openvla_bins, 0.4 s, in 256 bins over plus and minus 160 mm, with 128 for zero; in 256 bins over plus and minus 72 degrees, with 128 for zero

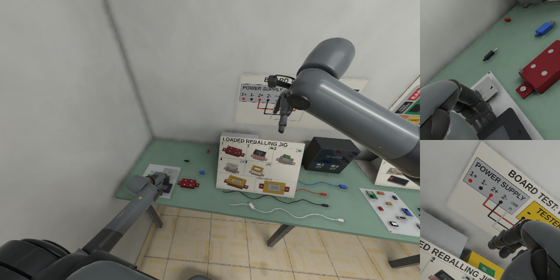R 241 -72 488, 0 75 66, 29 -63 72, 96, tips 17 -13 122, 29 106 123, 6 107 125, -18 107 121. L -260 261 796, 0 73 69, -20 67 -71, 52, tips 17 -12 124, 27 -80 124, 6 -80 125, -13 -40 60. Base. Camera 742, 0 -75 -66

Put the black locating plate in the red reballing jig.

128 128 128 128 128 128 255 128 128 128 128 128 128 128 128 128 128 128 128 134 115 118 128 128 128 98 128 128 128 128 128 128 128 128 128 128 127 127 128 128 128
